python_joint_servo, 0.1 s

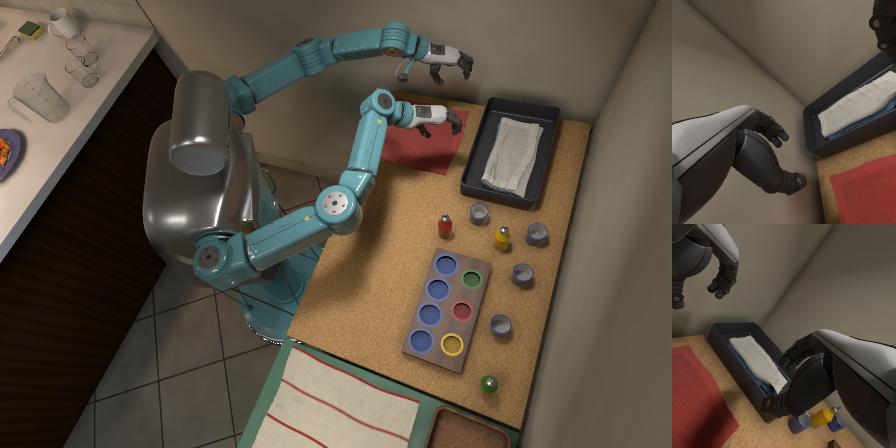R joints 106 -7 -86 61 41 -79 82, 672 84 993, 27 5 -96, 95 -15 26, 55, tips 15 12 125, 21 82 125, 4 82 125. L joints 90 35 -58 72 48 -63 22, 744 258 994, 27 5 -96, -95 16 -26, 55, tips 15 -12 124, 21 -82 125, 4 -82 125. Torso joints 213. Base. Camera 512 -649 1984, -14 46 -88, 97 -11 -21
right.servo_j([1.843, -0.131, -1.500, 1.066, 0.716, -1.384, 1.428])
right.gripper.move(0.055)
right.move_thumb(0.015, 0.012, 0.125)
right.move_index(0.021, 0.082, 0.125)
right.move_middle(0.004, 0.082, 0.125)
left.servo_j([1.573, 0.610, -1.016, 1.257, 0.845, -1.101, 0.386])
left.gripper.move(0.055)
left.move_thumb(0.015, -0.012, 0.124)
left.move_index(0.021, -0.082, 0.125)
left.move_middle(0.004, -0.082, 0.125)
torso.move(0.213)
base.move(0.000, 0.000, 0.000)

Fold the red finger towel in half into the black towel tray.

right.servo_j([1.843, -0.131, -1.500, 1.068, 0.715, -1.384, 1.428])
right.gripper.move(0.056)
right.move_thumb(0.015, 0.011, 0.124)
left.servo_j([1.573, 0.611, -1.015, 1.259, 0.845, -1.102, 0.387])
left.move_middle(0.004, -0.081, 0.125)
